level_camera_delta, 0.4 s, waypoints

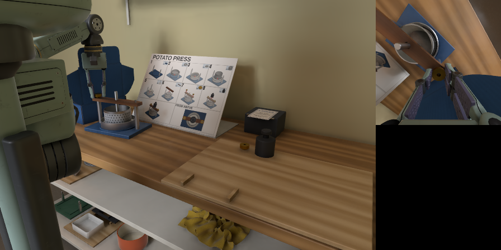R -347 219 1019, 0 100 0, -96 0 -29, 27. Base. Camera 356, 0 33 94, 100 0 0

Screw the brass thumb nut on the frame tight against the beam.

R500499500500539500490 B500500500
